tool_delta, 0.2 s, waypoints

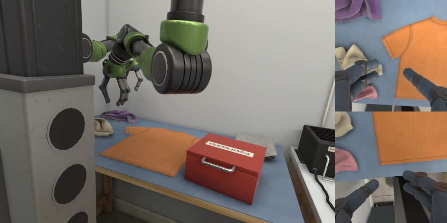R -193 168 758, 0 100 0, 92 0 -40, 40, tips 0 -29 145, 12 28 147, -12 28 147. L -179 158 1055, 0 100 0, 92 0 -40, 40, tips 0 29 145, 12 -28 147, -12 -28 147. Base. Camera 397, 2 25 97, 100 -7 0

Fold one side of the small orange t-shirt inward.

R500499528500500500501t500500500i500500500m500500500 L500500529500500500501t500500500i500500500m500500500
